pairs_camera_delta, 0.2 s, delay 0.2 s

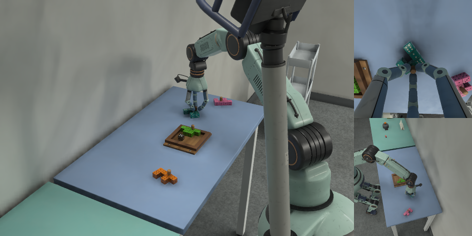R 84 -49 1661, 0 87 49, 81 -28 51, 14, tips 0 -15 147, 13 7 147, -13 8 146. Base. Camera 1608, 0 -87 -49

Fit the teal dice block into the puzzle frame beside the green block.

position x=+0 y=+0 z=+0 rotation rx=+0.1 ry=-0.1 rz=+0.2 grip=-14 thumb thumb_x=+0 thumb_y=+3 thumb_z=+0 index index_x=-3 index_y=-2 index_z=-1 middle middle_x=+5 middle_y=-4 middle_z=+0 | base forward=+0 left=+0 turn_left=+0.0
